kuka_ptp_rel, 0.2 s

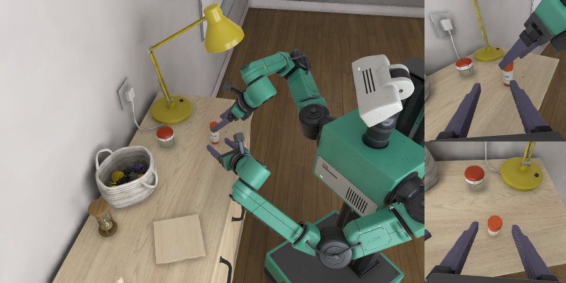R joints 73 121 -38 134 -96 98 70, 295 -418 902, 35 -54 -77, -84 -55 0, 62. L joints 55 -15 -49 73 -106 58 -36, 353 -331 897, -8 -94 -34, -100 8 0, 54. Torso joints 531. Camera 769 367 1717, -35 -62 -70, -85 53 -4

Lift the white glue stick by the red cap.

R: PTP_REL {A1 -0.37, A2 0.87, A3 -3.12, A4 -0.27, A5 -1.88, A6 -3.08, A7 -0.29}
L: PTP_REL {A1 -0.02, A2 0.04, A3 0.01, A4 0.07, A5 0.00, A6 0.01, A7 0.02}
